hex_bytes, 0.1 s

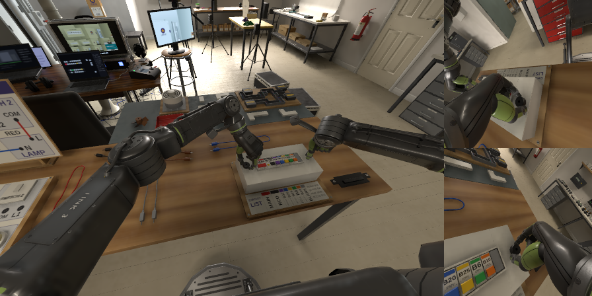R 345 469 410, -1 100 0, 65 1 76, 9, tips 15 30 124, 18 64 125, 7 45 62, -10 43 56, -22 41 51. L 90 470 360, 1 100 1, -79 0 61, 10, tips 18 -29 124, 17 -63 125, 6 -45 63, -10 -42 56, -22 -42 51. Camera 565, 0 73 69, 100 0 0

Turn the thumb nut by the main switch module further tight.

800800800800800800FFF80C7FF80580080080080080080080080080080080080080780080080180F808FFF800800800800800800800800800800800800800800800
